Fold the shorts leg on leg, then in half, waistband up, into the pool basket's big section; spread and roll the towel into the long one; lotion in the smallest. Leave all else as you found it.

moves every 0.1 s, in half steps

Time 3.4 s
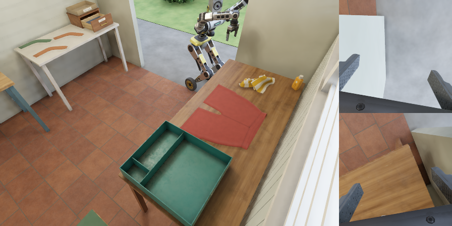C547 R635732698500600500576500565110e569691724 L713729759500600500576500565110e701690829

hold
E490509
E465531
E435557
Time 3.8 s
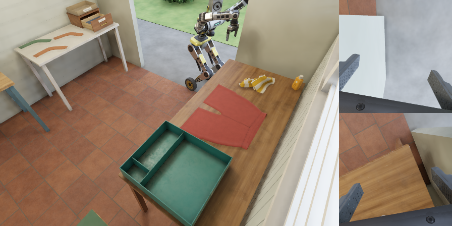C547 R635732698500600500576500565110e569691724 L713729759500600500576500565110e701690829

E413576
E412577
E434558
hold
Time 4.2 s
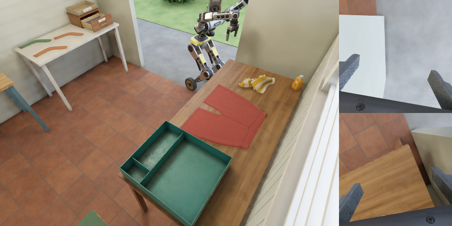C547 R635732698500600500576500565110e569691724 L713729759500600500576500565110e701690829

hold
hold
hold
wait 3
E500510
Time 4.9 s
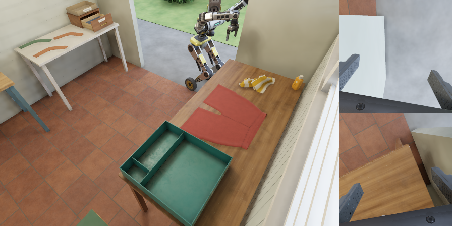C547 R635732698500600500576500565110e569691724 L713729759500600500576500565110e701690829

E500535
E500568
E500598
E500615
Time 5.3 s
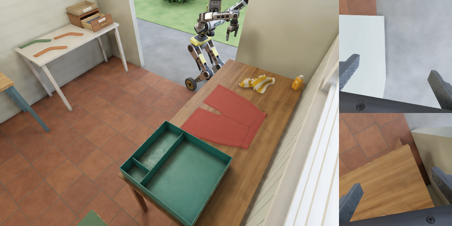C547 R635732698500600500576500565110e569691724 L713729759500600500576500565110e701690829

E500614
E500594
E500561
hold
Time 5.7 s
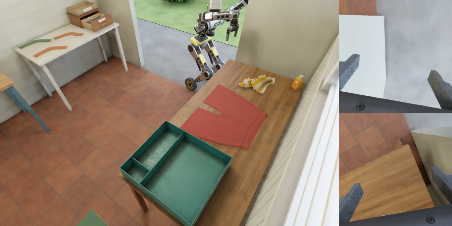C547 R635732698500600500576500565110e569691724 L713729759500600500576500565110e701690829

hold
hold
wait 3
E501499
E515490
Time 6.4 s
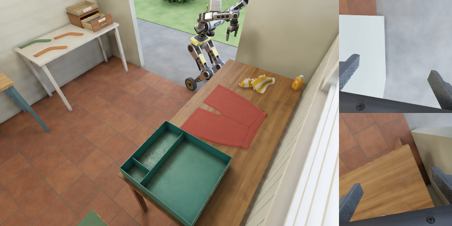C547 R635732698500600500576500565110e569691724 L713729759500600500576500565110e701690829

E543473
E577451
E607433
E625422
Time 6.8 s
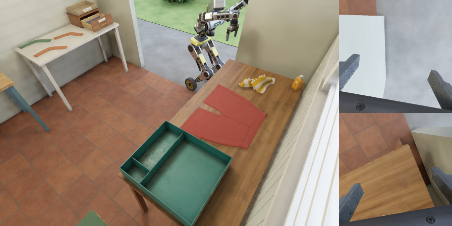C547 R635732698500600500576500565110e569691724 L713729759500600500576500565110e701690829

E627421
E612430
E583448
hold
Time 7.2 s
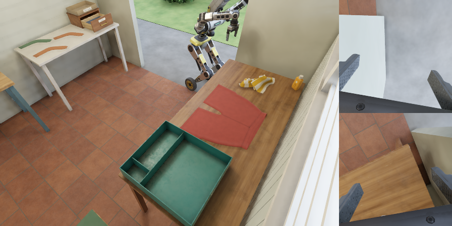C547 R635732698500600500576500565110e569691724 L713729759500600500576500565110e701690829

hold
hold
hold
hold
hold
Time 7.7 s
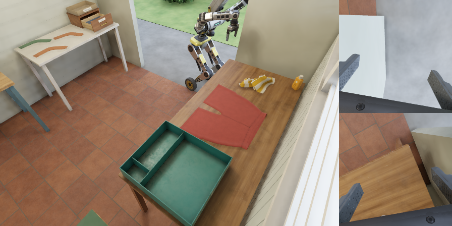C547 R635732698500600500576500565110e569691724 L713729759500600500576500565110e701690829

hold
B498500500
B489500500
B475500500
B460500500
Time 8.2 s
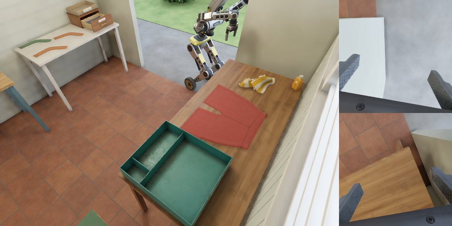C547 R632732702500600500576500565110e566691728 L711729763500600500576500565110e698690832

B449500500
B443500500
B441500500
B442500499
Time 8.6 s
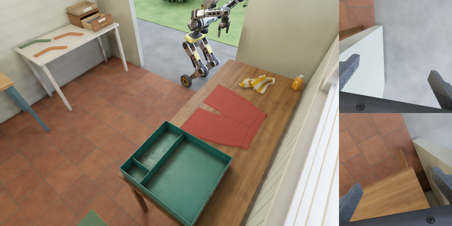C547 R619732718500600500576500565110e551691746 L697729778500600500576500565110e683690850

B448500499
B458500500
B470500500
B485500500
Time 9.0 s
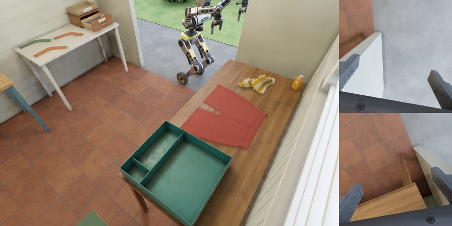C547 R605731734500600500576500565110e538691760 L683729795500600500576500565110e670690865

B497500498
B502500493
B501500485
B499500476
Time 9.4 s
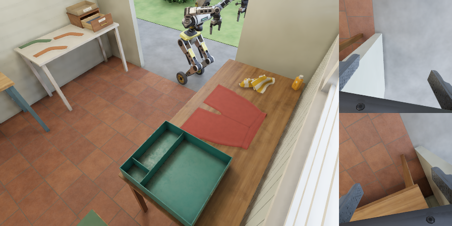C547 R601732734500600500578500563110e536691762 L681729793500600500577500563110e670690863

B499500469
R498500499 L498500499 B500500462
B500500455
L498500499 B499500448
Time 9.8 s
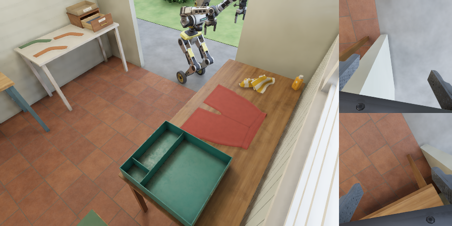C547 R589732732500600500583500556110e525691766 L674729783500600500583500556110e670690852

R497500501 L498500499 B499500443
B500500437
B500500432
B500500428
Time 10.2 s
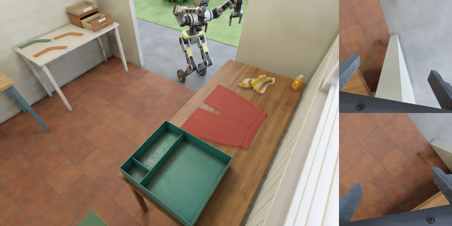C547 R562732731500600500593500538110e507691777 L655729764500600500593500538110e666690834

B500500424
B500500421
L498500499 B500500419
B500500417
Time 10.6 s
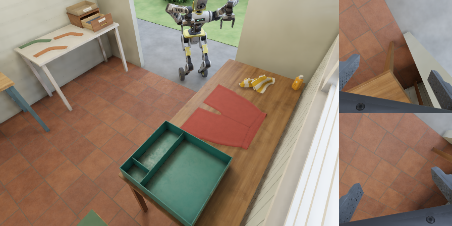C547 R531732737500600500599500515110e489692794 L630729747500600500599500515110e656690812

B500500416
B500500416
B500500417
B500500418
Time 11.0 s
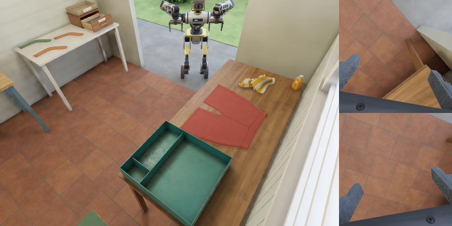C547 R505732749500600500600500493110e475692817 L603729737500600500600500493110e641690792

B500500420
B500500423
B500500427
B500500431
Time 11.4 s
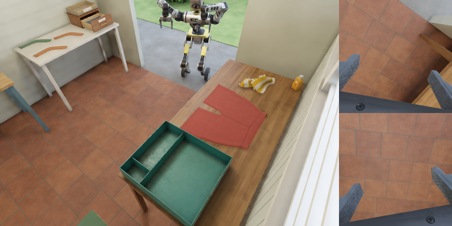C547 R477732770500600500594500467110e467692840 L569729733500600500594500467110e623690778

B500500436
B500500441
L502500499 B500500447
B500500453
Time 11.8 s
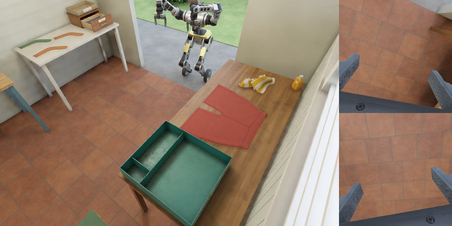C547 R462732789500600500587500450110e464692859 L546729735500600500587500450110e607690770

B500500459
B500500466
R502500499 B500500474
L502500499 B500500482
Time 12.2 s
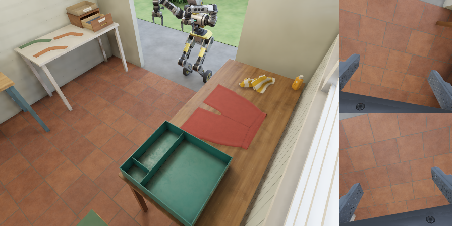C547 R455732800500600500581500441110e465692870 L532729739500600500581500441110e597690766

R502500496 L503500498 B500500490
R500500497 B501500497
B505500500
L500500500 B512500500
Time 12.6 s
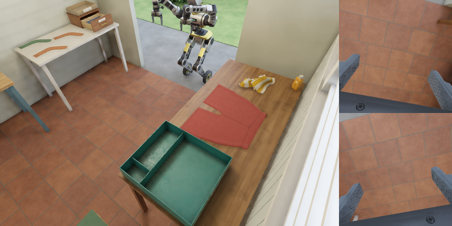C547 R454732802500600500580500440110e465692871 L530729739500600500580500440110e595690765

B521500500
B528500500
B535500500
B541500500
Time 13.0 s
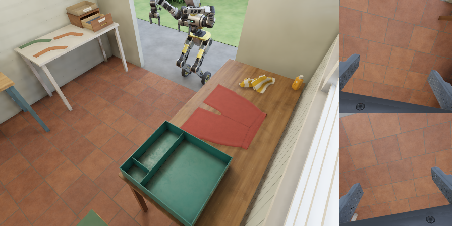C547 R447732793500600500580500440110e458691862 L524729730500600500580500440110e589690756

B547500501
B552500501
B557500500
B562500500
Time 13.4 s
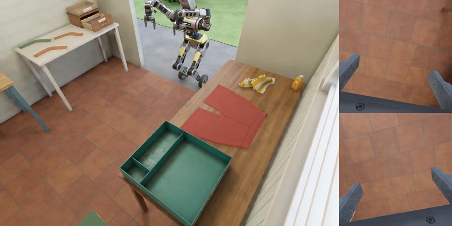C547 R434732775500600500580500440110e444691844 L511729712500600500580500440110e576690739

B565500500
B568500501
B570500501
B572500500
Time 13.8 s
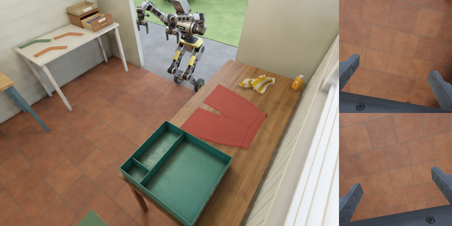C547 R416732751500600500580500440110e427691821 L493729688500600500580500440110e558690715

B572500500
B572500500
B571500501
B570500501
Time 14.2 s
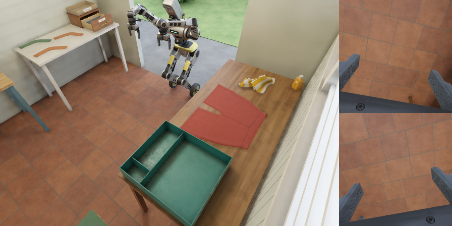C547 R398732726500600500580500440110e408691796 L475729663500600500580500440110e539690690

B567500500
B564500500
B560500500
B555500501
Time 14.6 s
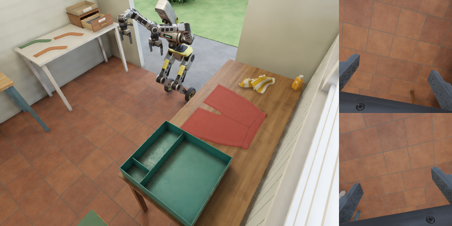C547 R383732706500600500580500440110e392691773 L460729643500600500580500440110e523690668

B550500501
B544500500
B538500500
B532500500
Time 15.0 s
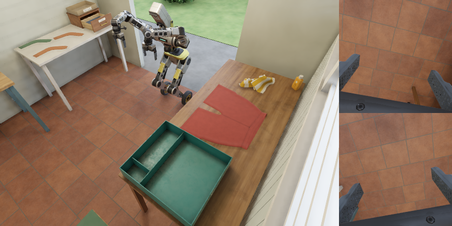C547 R370732689500600500580500440110e380692757 L447729626500600500580500441110e511690652

B525500500
B517500500
B510500500
B504500501
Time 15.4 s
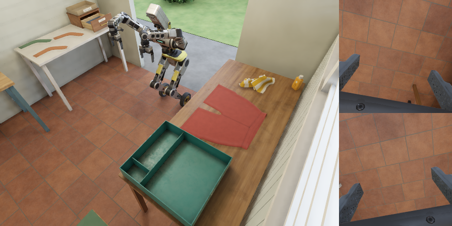C547 R365732680500600500580500440110e375692750 L442729618500600500580500441110e506690645

B503500506
B506500514
B510501522
B514501530
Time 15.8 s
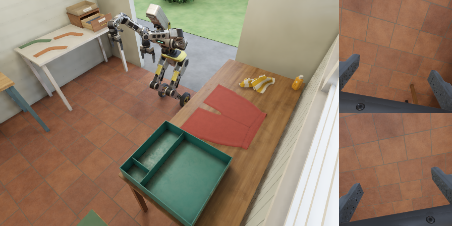C547 R366732674500600500583500444110e373691744 L445729615500600500583500444110e509690644

R502500499 L502500499 B518501537
B522500545
B525501551
R501500497 L502500499 B527501558
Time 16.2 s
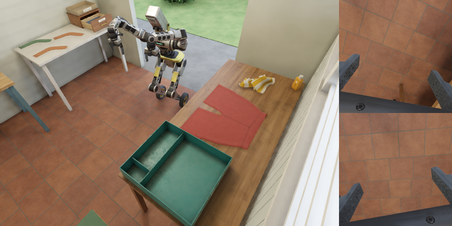C547 R370732656500600500588500453110e369691723 L455729605500600500588500453110e516690641

B529502563
B532502568
B534502572
B536502577
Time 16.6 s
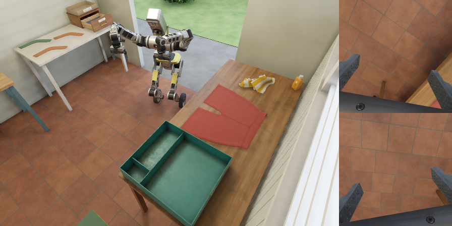C547 R384732620500600500596500474110e368691689 L478729590500600500596500474110e529690639

B537503580
R502500500 L502500500 B538503582
B539503583
B539503583
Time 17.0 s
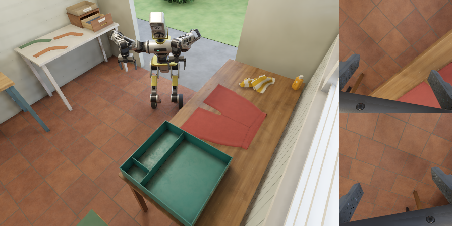C547 R408732586500600500600500498110e376691648 L507729580500600500600500498110e544690639

B539503583
B538503582
B538503580
B536503578
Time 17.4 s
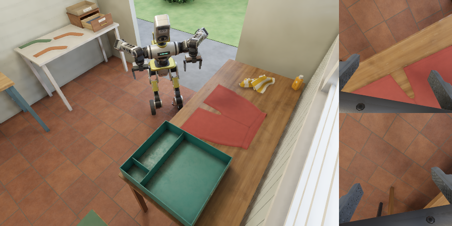C547 R441732558500600500597500523110e394691611 L538729576500600500597500523110e559690644

B535502575
B533502570
B531502565
B528502560
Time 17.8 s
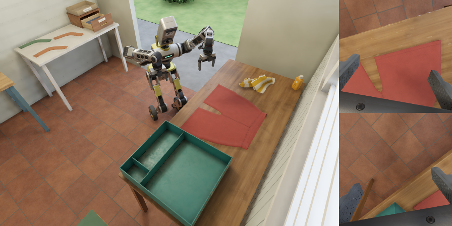C547 R473732541500600500590500543110e417691583 L565729580500600500590500543110e571690650

B525501554
L498500499 B522501547
R497500501 B519501540
B515501533
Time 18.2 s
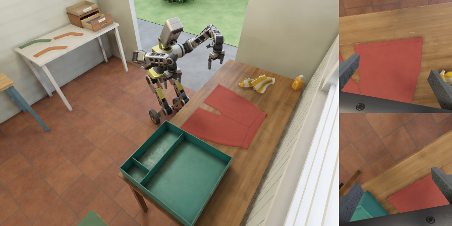C547 R498732534500600500583500556110e435691567 L582729585500600500583500556110e578690656

B511500526
B508500518
R497500498 L497500498 B505500509
L498500499
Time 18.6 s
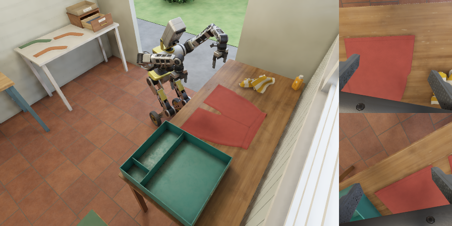C547 R507732532500600500580500560110e443692562 L589729588500600500580500560110e581690658

R497500500
hold
hold
hold
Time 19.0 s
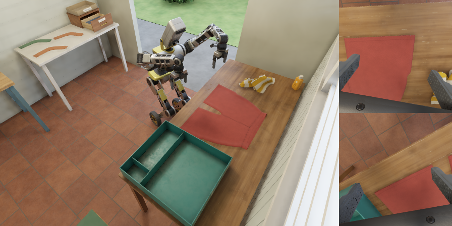C547 R507732532500600500580500560110e442692562 L588729588500600500580500560110e581690658

hold
B501500501
B506500510
B515500525
L503502500 B526501543
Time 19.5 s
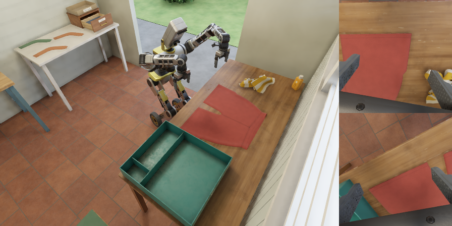C547 R515732530500600500577500564110e447692558 L594729590500600500577500564110e582690659

R506502499 B535502556
L504502501 B539502564
B540502565
B537502561
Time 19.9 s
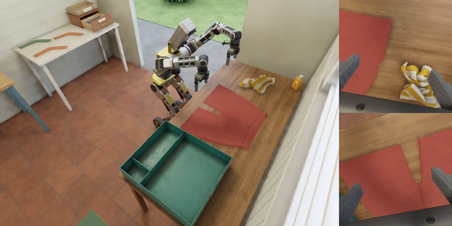C547 R551732527500600500563500577110e478692542 L617729601500600500563500577110e592690666

B532502552
B523501538
L497498500 B512501520
B506500499
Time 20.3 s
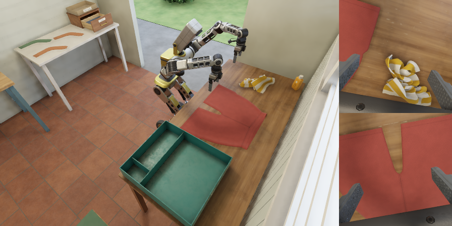C547 R569732528500600500556500583110e499692534 L628729607500600500556500583110e597690671

R494498499 L496498498 B513500479
B527499461
R501504494 L503504493 B539498447
B545497440
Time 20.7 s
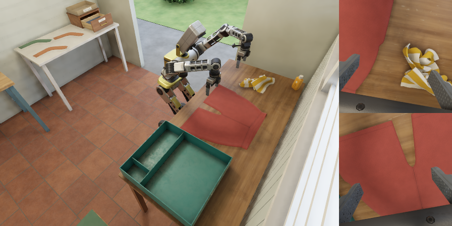C547 R564732512500600500566500575110e495692529 L632729584500600500566500576110e608690655

B545498440
B540498446
B530499459
B517499477
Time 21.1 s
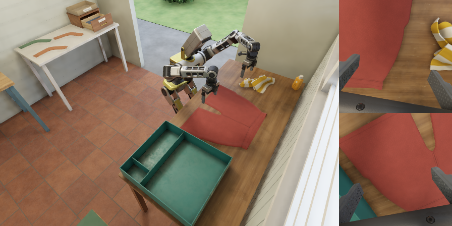C547 R557732495500600500576500565110e491692521 L635729555500600500576500565110e622690627

L499498504
R502498504 L500498506
hold
hold
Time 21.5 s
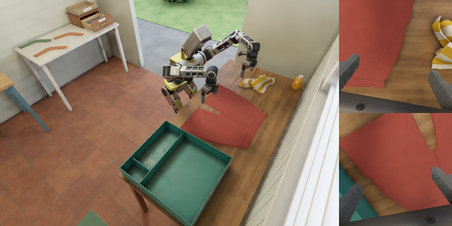C547 R556732495500600500576500565110e491692521 L635729556500600500576500565110e623690625

hold
hold
R507506514500514500497 L506506492497484500497
R515514529500528503494 L513514485492470501494
R518516534500534503500 L516518485490464502500
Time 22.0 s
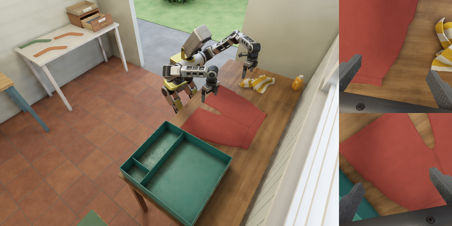C547 R558733498499600500582500557104e491691521 L636730554500600497569502573104e623691625

R518514534499534502497 L516516485490464502497
R517514533500534500500 L516516482492464501500
R517516533502534501497 L516516482492464501497e512512502
R518516534502534501500 L516516482490464502500
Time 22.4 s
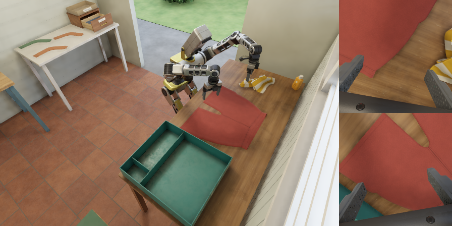C547 R562737505498600500594502534098e493689523 L639734550500600491546508588098e625692625

R518516534500534503497e513498503 L517516483489464501497
R517514533500534503500e513500503 L516516485492464501500
R517516533502534501497 L516514485492464501497e512514502
R518516534500534500500e513498503 L517514483490464502500
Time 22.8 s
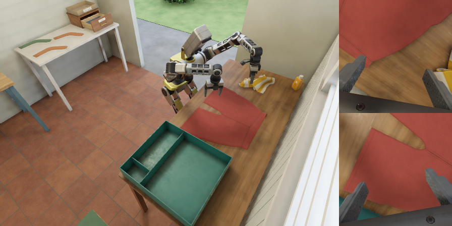C547 R566740512497600501600503509092e496688524 L643737547503599484521515597092e627694625

R518514534499534502497e514504499 L517516483489464501497
R518514534500534503500 L514516483492464501500
R518516534502534501497 L516514485492464501497
R517516533502534501500 L519514484492464501500e510512498
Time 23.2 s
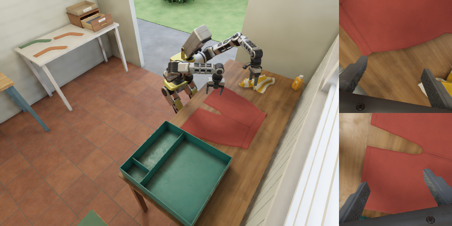C547 R570743520496600502598504483086e500688525 L646741543507597479494522597086e628695625

R517516533502534501497 L517516483489464501497e513514498
R518516534499534502500 L517516483489464501500
R518514534499534502497 L517516486492464501497
R517514533502532501500 L517516486492464501500
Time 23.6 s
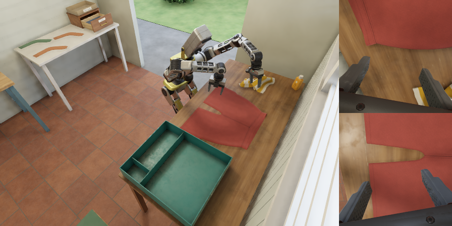C547 R573747527495600503591506458080e504686529 L650744540513596475467528590080e629697624

R517516533502532501497 L517516483490464502497e508512494
R518516534500534503500 L516514485490466502500e508514494
R520516535499534502500e521496513 L519514484490466502500
R517518538499534502500e519502506 L514520480489468504500
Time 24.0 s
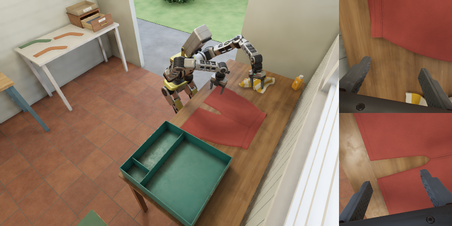C547 R577750534495600504577507437077e509685532 L654747536518594472445533576077e630699622

R516522543499534502495e520504504 L510524477486470507495
R516524543500536503500 L508526475485472511500
R518524544499536504497 L510526477485472511497
R516524543497536503500 L510526477485472511500e511522491
